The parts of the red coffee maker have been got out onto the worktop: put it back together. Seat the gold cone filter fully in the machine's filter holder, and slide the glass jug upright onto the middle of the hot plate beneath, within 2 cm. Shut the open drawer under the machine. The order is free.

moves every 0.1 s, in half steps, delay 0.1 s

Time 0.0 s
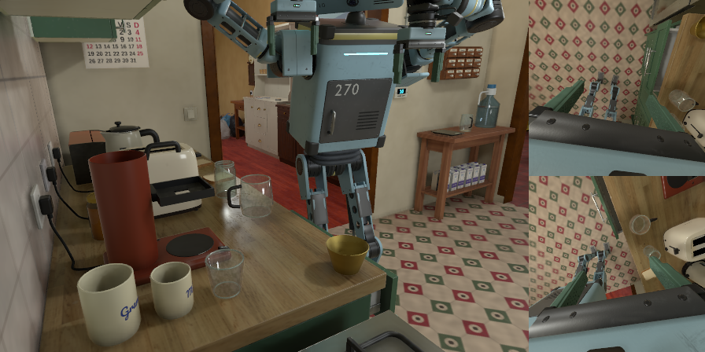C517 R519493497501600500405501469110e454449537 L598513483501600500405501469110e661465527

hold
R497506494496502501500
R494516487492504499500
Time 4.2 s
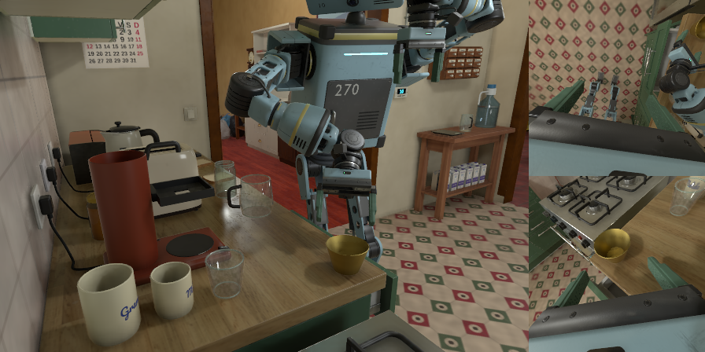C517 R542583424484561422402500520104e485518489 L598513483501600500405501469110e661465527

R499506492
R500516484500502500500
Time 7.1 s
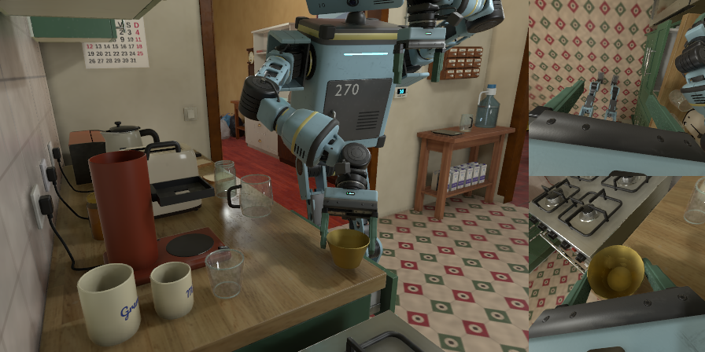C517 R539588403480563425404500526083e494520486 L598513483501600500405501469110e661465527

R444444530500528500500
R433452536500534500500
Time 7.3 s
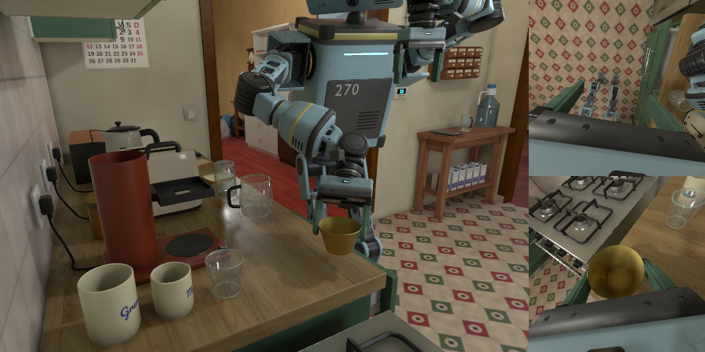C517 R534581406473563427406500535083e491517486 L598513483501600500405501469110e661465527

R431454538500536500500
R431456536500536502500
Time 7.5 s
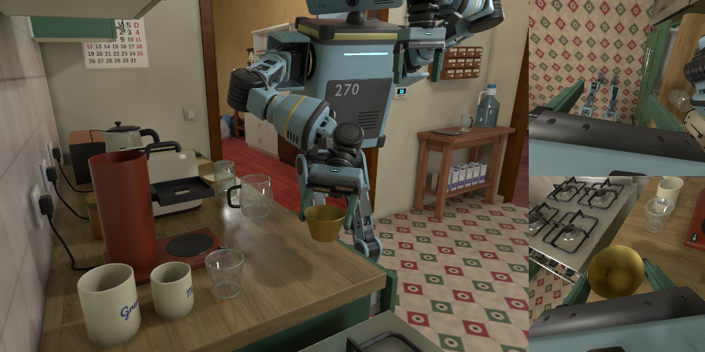C517 R526576410464563431412501547083e486515487 L598513483501600500405501469110e661465527

R428456533500538502500
R427456529500538500500
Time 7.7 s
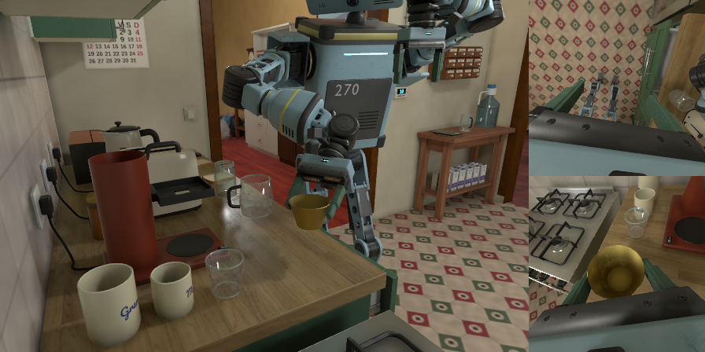C517 R520572413457563436417500556083e482512488 L598513483501600500405501469110e661465527

R425460529500538500500
R425460527500536500500
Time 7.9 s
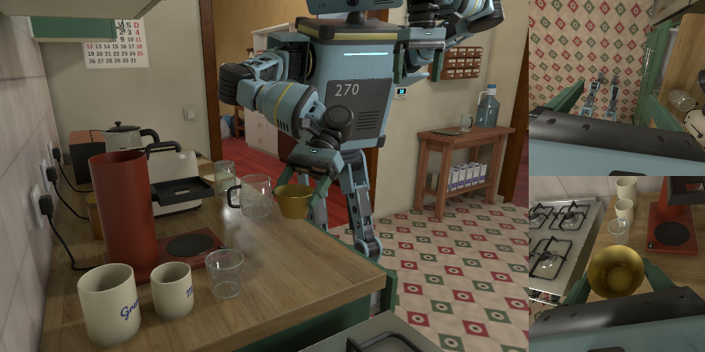C517 R510566417446563444428500569083e479510490 L598513483501600500405501469110e661465527

R427460525500536500500
R427460523498536500500
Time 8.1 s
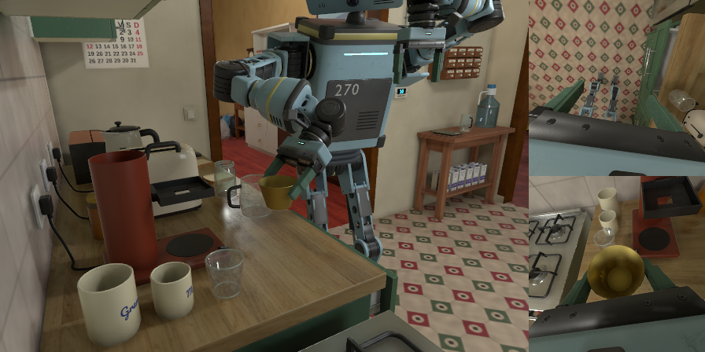C517 R502562420439563452438500579083e476509491 L598513483501600500405501469110e661465527

R425462523500536502500
R425462523500536502500
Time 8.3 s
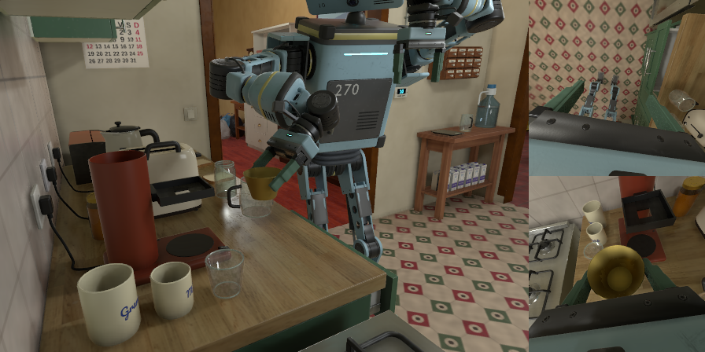C517 R494558423433563461450500586083e473507493 L598513483501600500405501469110e661465527

R432464522500536500500
R438466519500532500500
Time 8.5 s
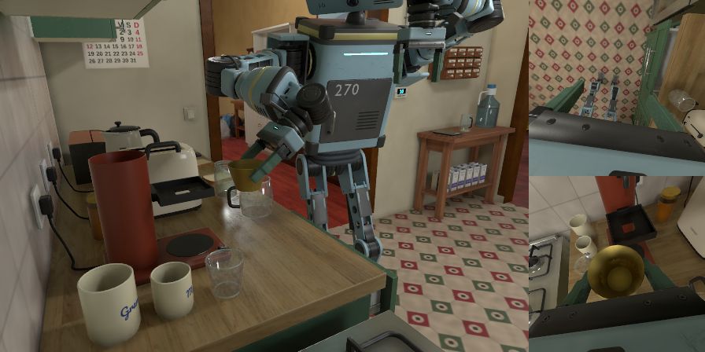C517 R487554425429563468459500591083e471505494 L598513483501600500405501469110e661465527

R454474515500524500500
R469484511500516500500
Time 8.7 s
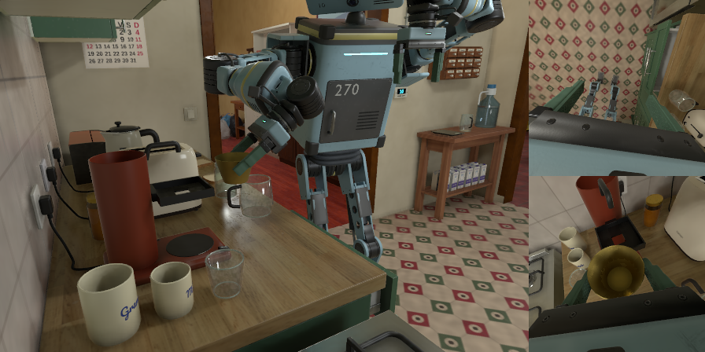C517 R479550427425563479473500596083e469504495 L598513483501600500405501469110e661465527

R484492504
hold
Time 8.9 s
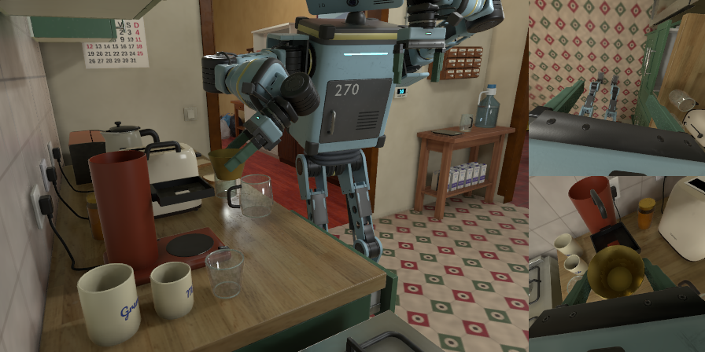C517 R476549428425563483478500597083e468503496 L598513483501600500405501469110e661465527

R500500500
hold
hold
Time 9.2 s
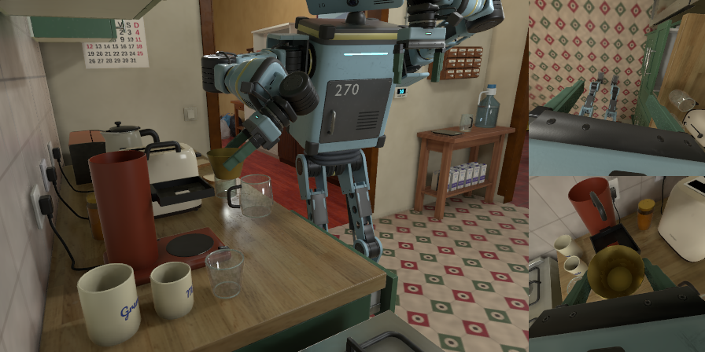C517 R476548428425563483477500597083e468503496 L598513483501600500405501469110e661465527

hold
R487500496
R471500492
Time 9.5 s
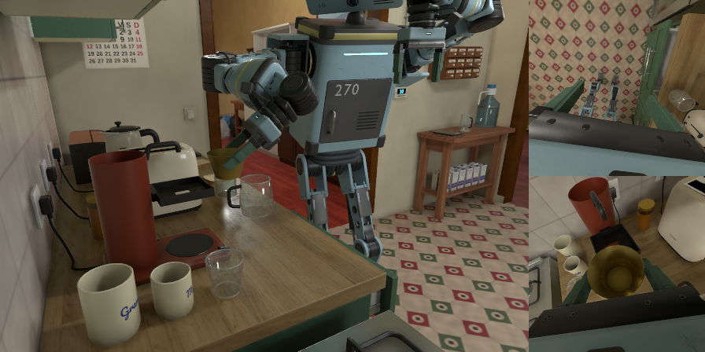C517 R476549428425563483477500597083e468503496 L598513483501600500405501469110e661465527

R452500487
R441502484
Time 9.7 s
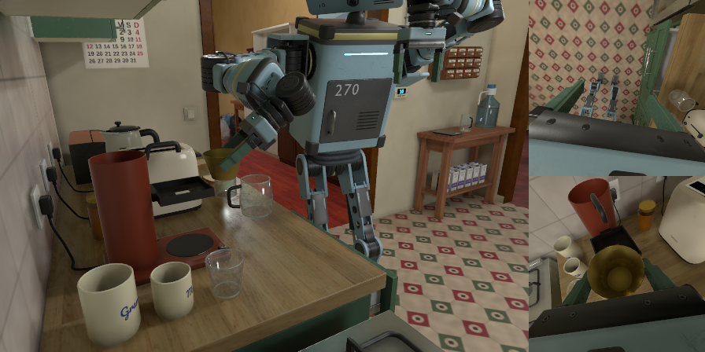C517 R474549428425563483477500597083e467503497 L598513483501600500405501469110e661465527

R435502483
R435502483
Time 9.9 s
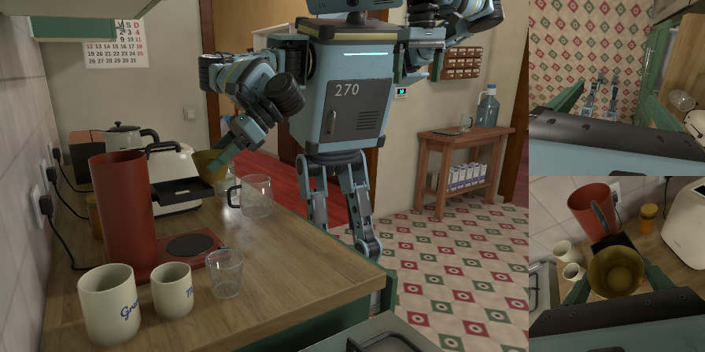C517 R467549426425563483477500597083e465503498 L598513483501600500405501469110e661465527

R441506482
R449512485
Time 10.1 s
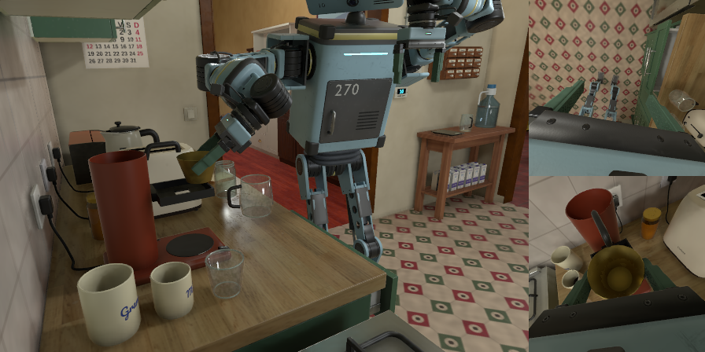C517 R459549424425563483477500597083e463503500 L598513483501600500405501469110e661465527

R471518492
R490522497
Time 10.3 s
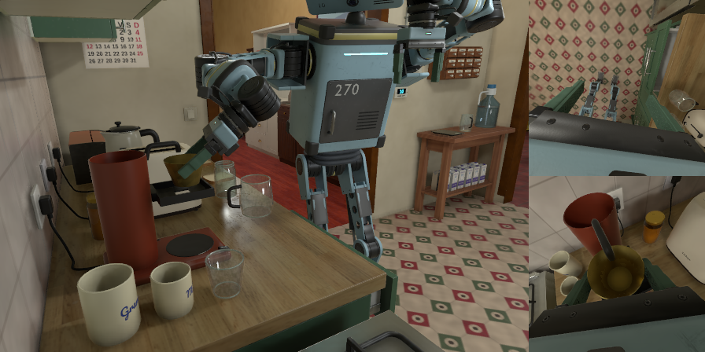C517 R453550422425563483478500597083e462503500 L598513483501600500405501469110e661465527

R498524500
R500522500
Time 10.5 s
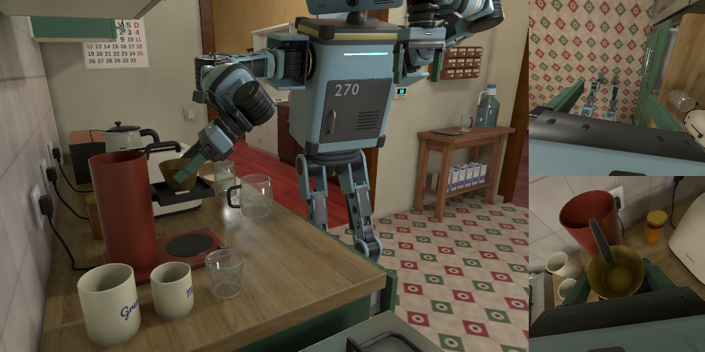C517 R452553422425563482477500597083e462504500 L598513483501600500405501469110e661465527

R502512500
R502508500500500500519
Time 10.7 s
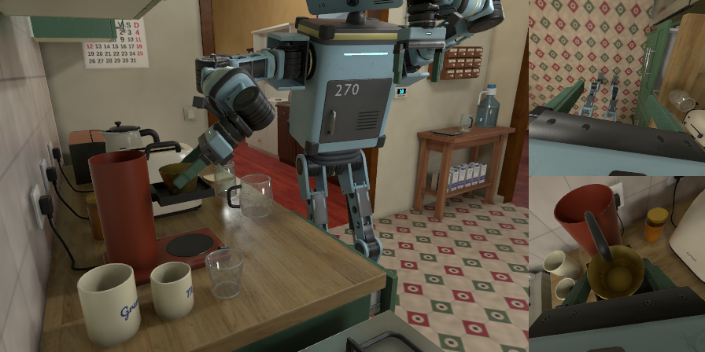C517 R452555422424563483477500597084e462505500 L598513483501600500405501469110e661465527

hold
hold
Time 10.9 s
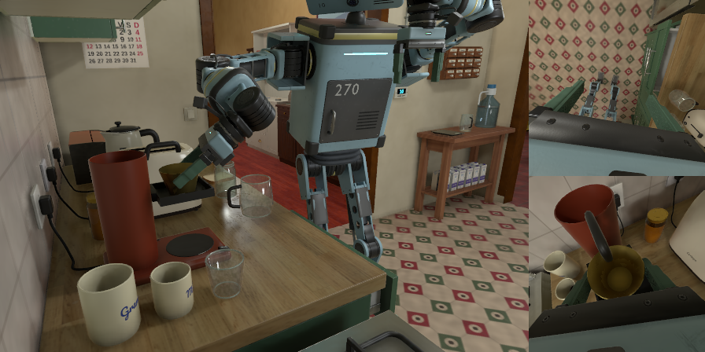C517 R452555422424563483477500597087e463505500 L598513483501600500405501469110e661465527

hold
hold
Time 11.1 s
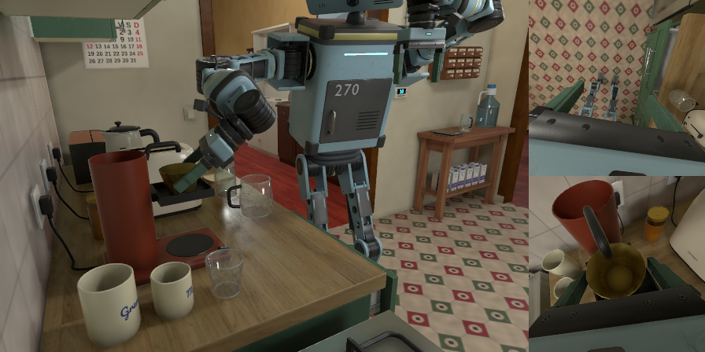C517 R452556421424563483477500597103e463505500 L598513483501600500405501469110e661465527

R500498500
hold
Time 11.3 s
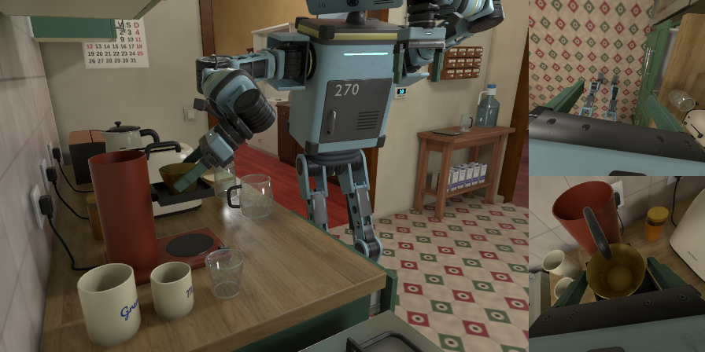C517 R452556422424563483477500597103e463505500 L598513483501600500405501469110e661465527

hold
hold
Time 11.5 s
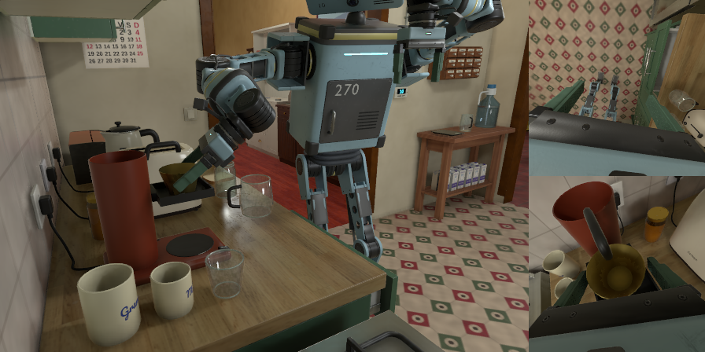C517 R452556422424563483478500597103e463505500 L598513483501600500405501469110e661465527

R515496504
R531492508e505490495
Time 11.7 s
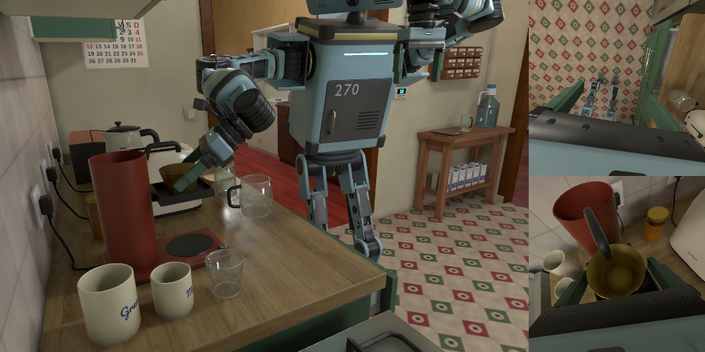C517 R452556422424563483478500597103e463505500 L598513483501600500405501469110e661465527

R548488509
R556484512
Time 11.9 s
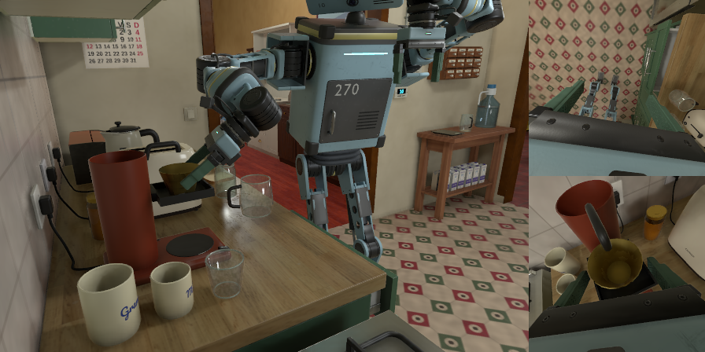C517 R456554423424563482478500597103e463504500 L598513483501600500405501469110e661465527

R565482515
R567476514
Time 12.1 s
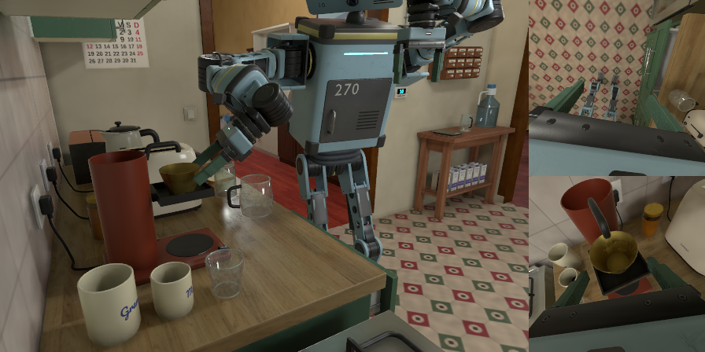C517 R463553424424563483477500597103e464503499 L598513483501600500405501469110e661465527

R569472514
R571472518500502500500e523486480
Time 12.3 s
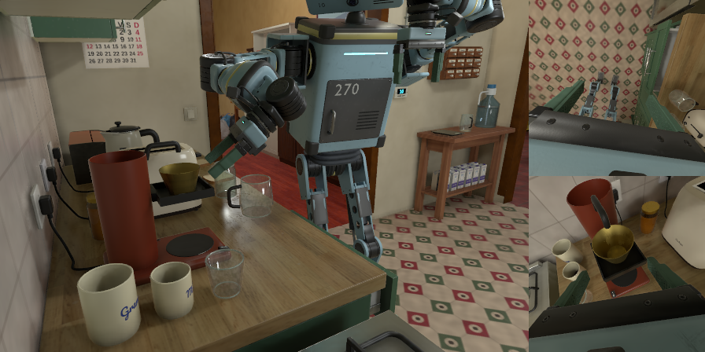C517 R471550426424563482477500597103e466503497 L598513483501600500405501469110e661465527

R573480528501506504500e529482478
R570490536501510508503e537478474
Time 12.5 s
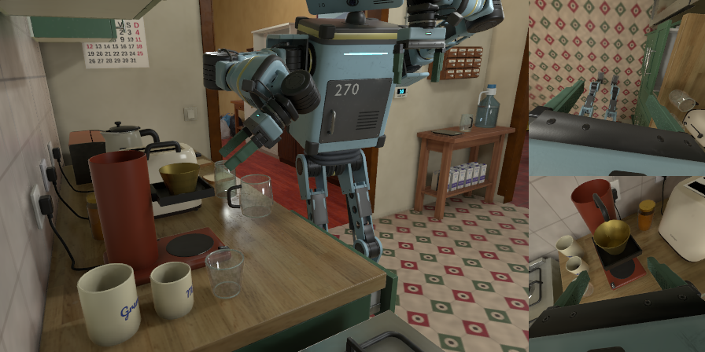C517 R477547427424563483478500597103e469502495 L598513483501600500405501469110e661465527

R555506543499514510500e541464474
R537518547500518512500e545454473
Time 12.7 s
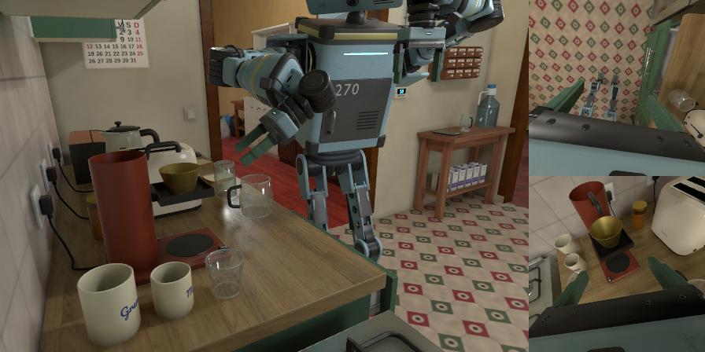C517 R486546433421560486482499598106e473499492 L598513483501600500405501469110e661465527

R528526551500522514500e551458472
R529532558501526518500e560468471
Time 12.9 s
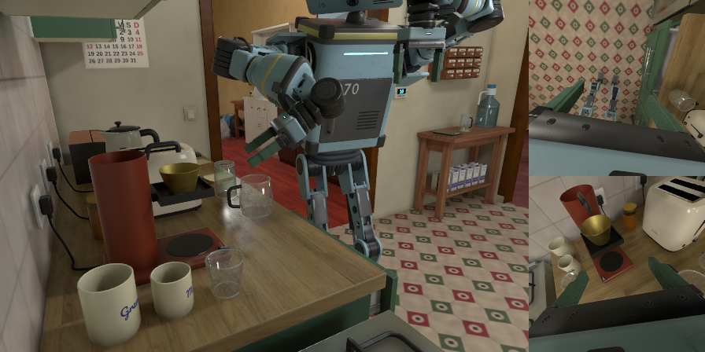C517 R490549438417556493490498599106e477494489 L598513483501600500405501469110e661465527

R530538564501528520500e569480472
R532540568501528520500e569492476
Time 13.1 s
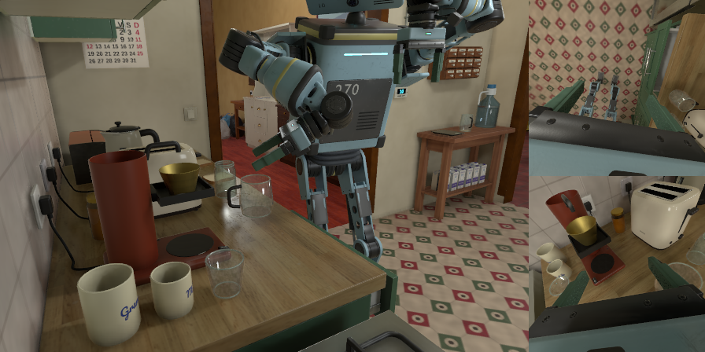C517 R492552443414551499497498600106e484491486 L598513483501600500405501469110e661465527

R533542572501528518504e571504477
R535546576501528518500e570516480
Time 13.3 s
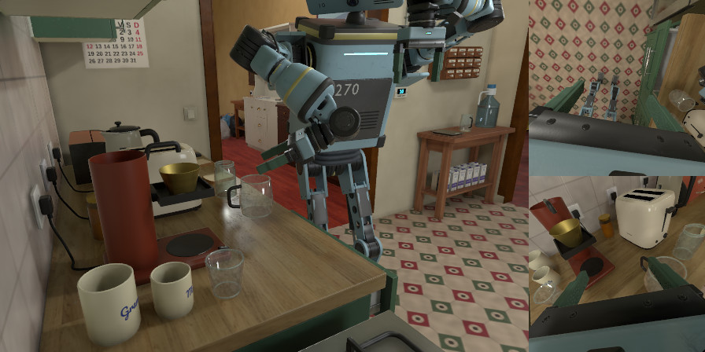C517 R496557453410542511511498599106e492489483 L598513483501600500405501469110e661465527

R537546575501526518500e564526485
R539544573500520514500e547532489
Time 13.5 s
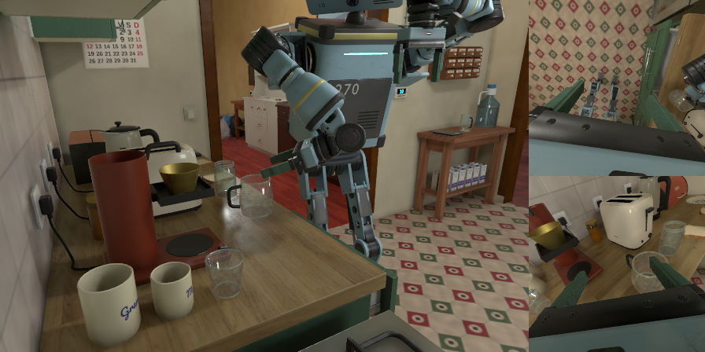C517 R499561459409537518519499598110e500491481 L598513483501600500405501469110e661465527

R534538564499512506500e530530496
R525530549e518522497
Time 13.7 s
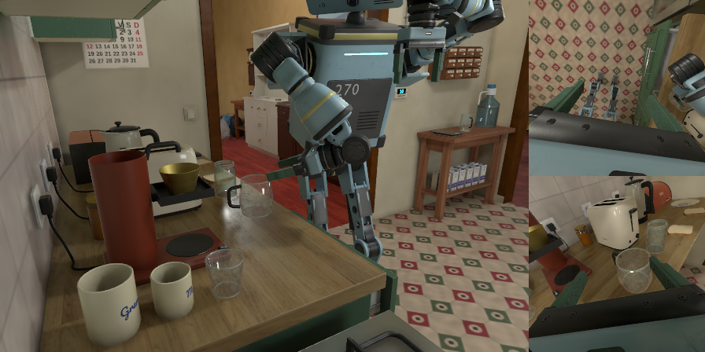C517 R504566467409532526527500596110e505494480 L598513483501600500405501469110e661465527

R517516530500502500500
R506512515
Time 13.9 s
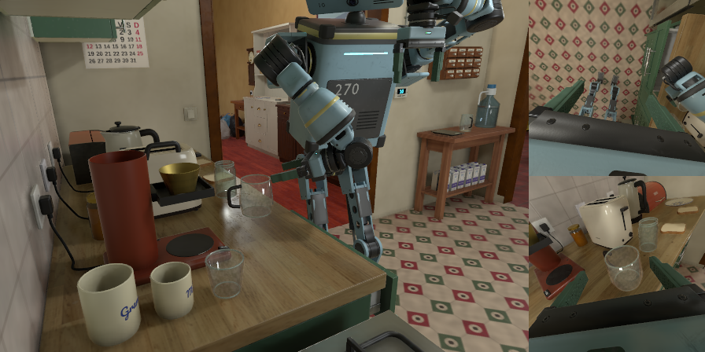C517 R506569473409531527529501596110e507497479 L598513483501600500405501469110e661465527

hold
hold
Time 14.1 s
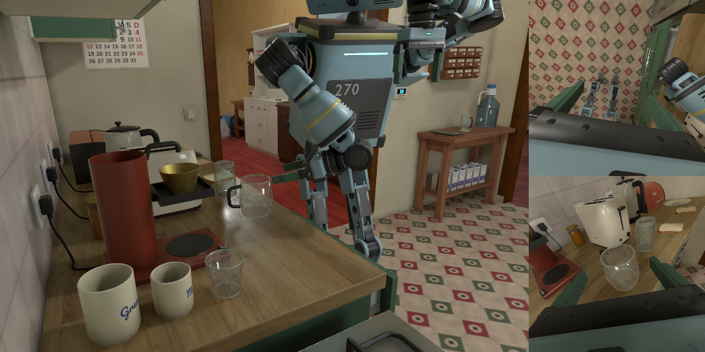C517 R507571475409531528529500596110e508498479 L598513483501600500405501469110e661465527

hold
R490510503500502498500
R479520505500504498500
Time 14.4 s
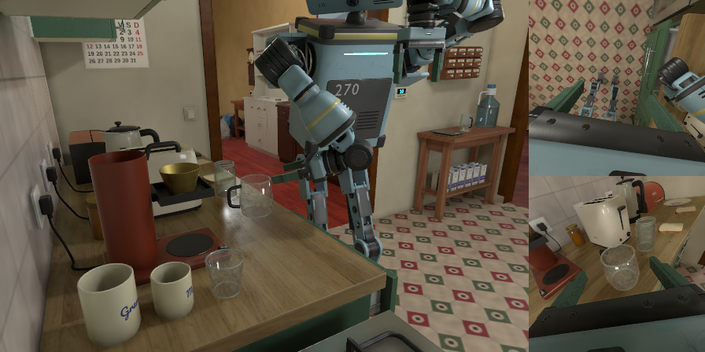C517 R507571475409531528529500596110e508498479 L598513483501600500405501469110e661465527

R467528509500506498500
R461532512499506496500
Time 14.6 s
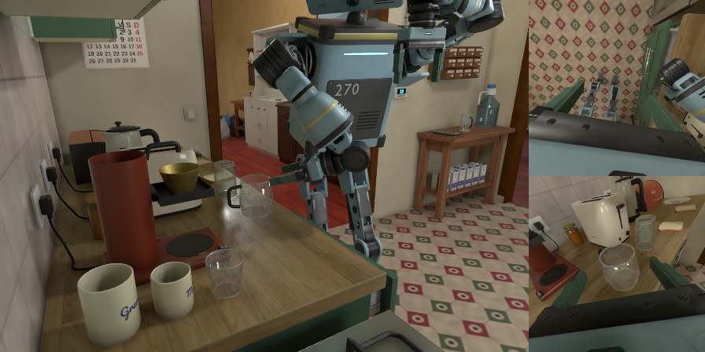C517 R505573476410531529531500595110e506499480 L598513483501600500405501469110e661465527

R459526512500504498500
R462520514
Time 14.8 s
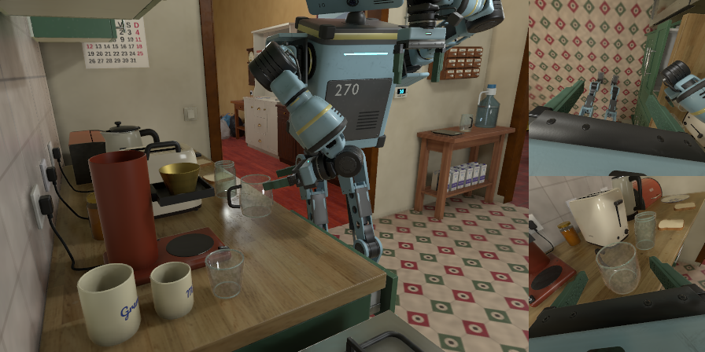C517 R501576477411533532533500594110e503501480 L598513483501600500405501469110e661465527

R466516513
R467512511
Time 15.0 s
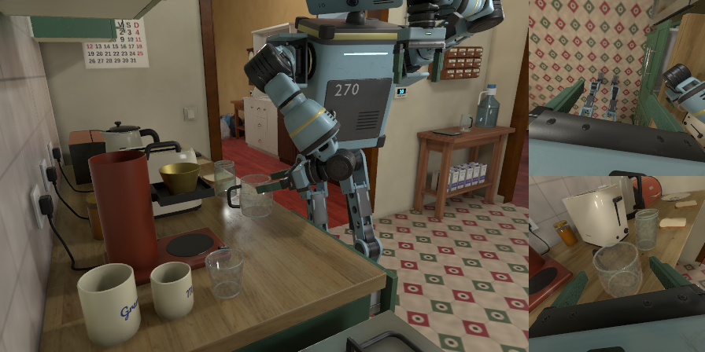C517 R497579478411533532534500594110e500501481 L598513483501600500405501469110e661465527

R471510510
R475510510
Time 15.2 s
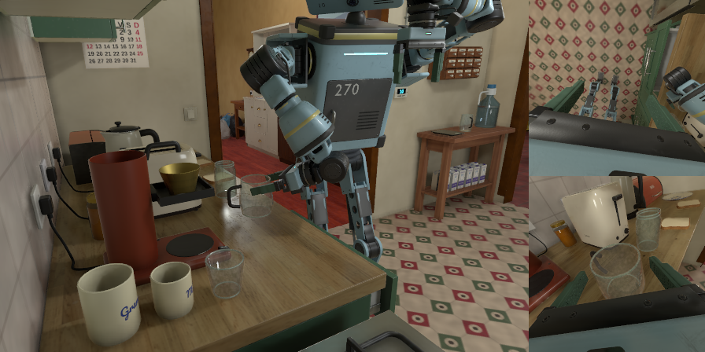C517 R493580480411533532534500594110e498502481 L598513483501600500405501469110e661465527

R485506506
hold
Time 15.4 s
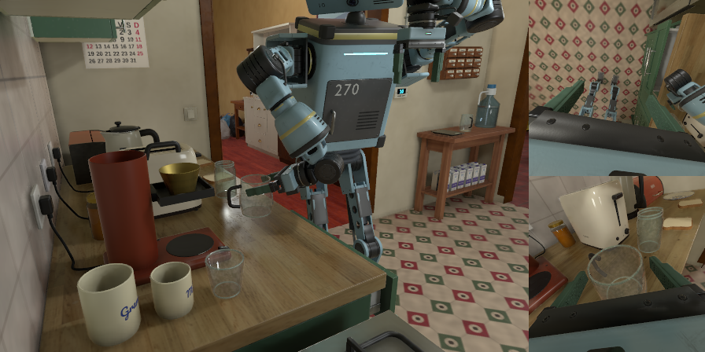C517 R490581481411533532534500594110e496502482 L598513483501600500405501469110e661465527

hold
R502500500500500500466
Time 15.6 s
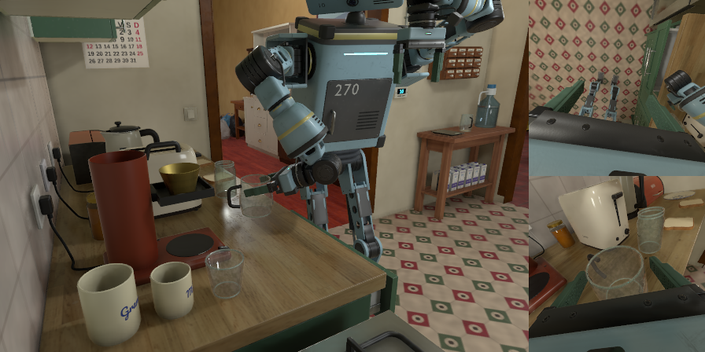C517 R489581481411533532534500594110e495502482 L598513483501600500405501469110e661465527

hold
R500500500
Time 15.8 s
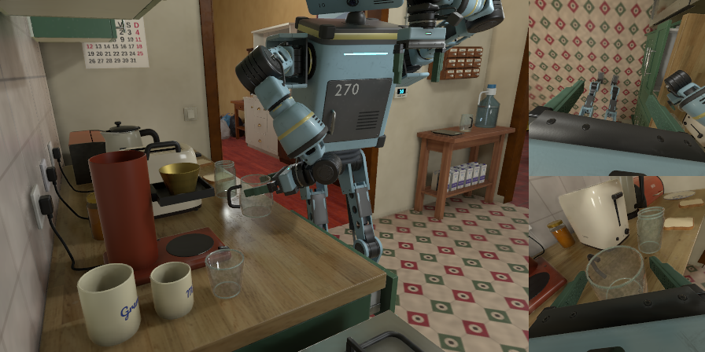C517 R489581481411533532534500594108e495502482 L598513483501600500405501469110e661465527

hold
hold
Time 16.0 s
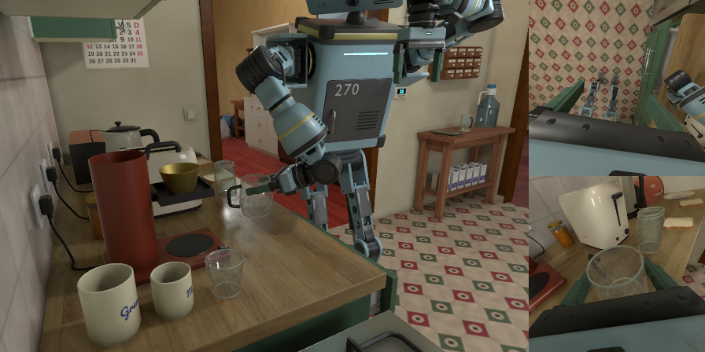C517 R490581481411533532534500594089e495502482 L598513483501600500405501469110e661465527

hold
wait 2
R500486500
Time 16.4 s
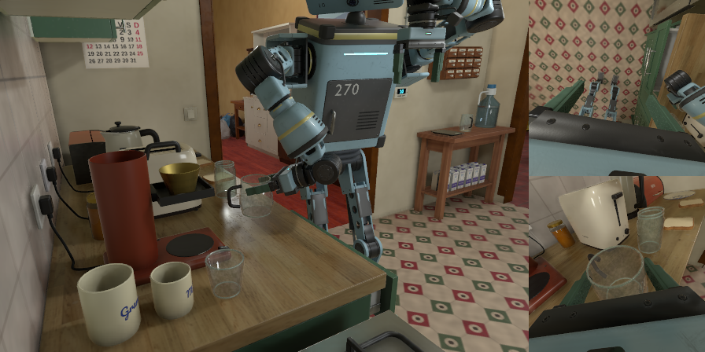C517 R490581481411533532534500594089e495502482 L598513483501600500405501469110e661465527

R499472496
R495460482500494500500
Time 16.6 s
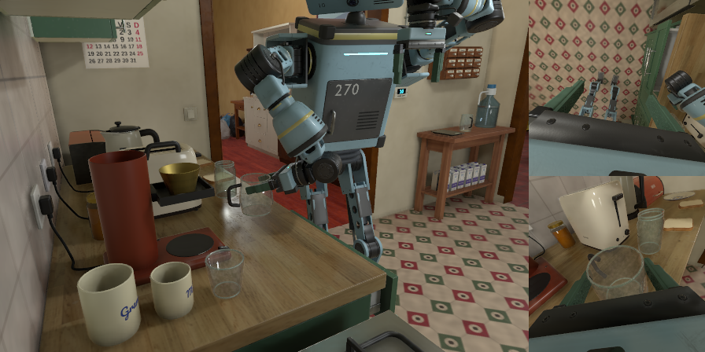C517 R489580481411533532534500594089e495501482 L598513483501600500405501469110e661465527

R493458467500484500500
R488470445500476502500
